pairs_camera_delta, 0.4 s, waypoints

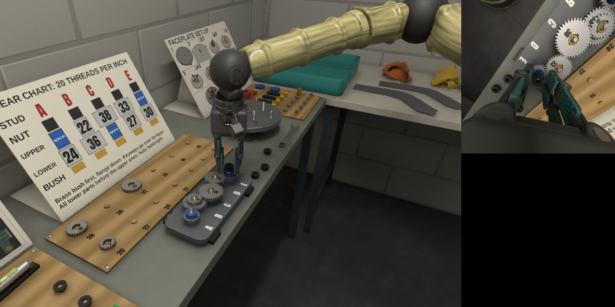R -4 20 790, -1 85 53, -100 -4 5, 28. Camera 509, 1 -85 -53

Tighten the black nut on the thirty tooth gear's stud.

position x=-1 y=+1 z=+0 rotation rx=+0.5 ry=-39.3 rz=-24.7
